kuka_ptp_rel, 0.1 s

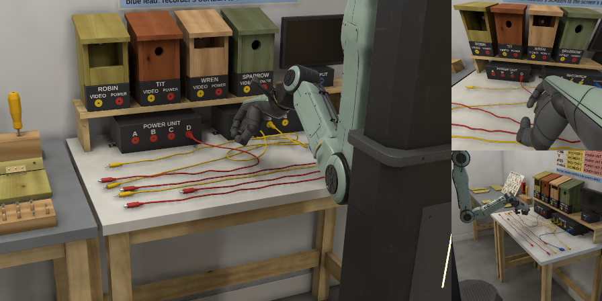R joints 10 -6 120 24 -74 15, 547 53 99, 11 50 -86, 98 -21 0, 12, tips 22 34 128, 23 79 130, 8 52 90, -14 48 80. Torso joints 673. Base. Camera -778 624 630, 86 -35 -36, -38 -93 1

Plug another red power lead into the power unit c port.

PTP_REL {A1 -2.24, A2 -0.70, A3 0.67, A4 0.43, A5 -0.43, A6 -0.86}
GRIP(13.0)
